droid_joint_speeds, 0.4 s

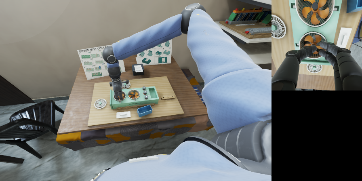R joints 97 26 -112 114 -71 -3 6, 652 -56 917, 2 -1 -100, -98 17 -2, 7, tips 0 -11 176, 15 19 178, -15 19 178. Torso joints 769. Base. Head -18 50. Camera 126 -28 1581, 62 -19 -76, -30 -95 0

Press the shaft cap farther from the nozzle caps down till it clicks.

[0.02, 0.01, 0.02, 0.01, -0.02, 0.02, 0.01, 0.85, 0.000, 0.010, -0.003, 0.000, 0.000, 0.000, 0.000, 0.000, 0.000, 0.001, 0.000, 0.000, 0.000, 0.00, 0.00]
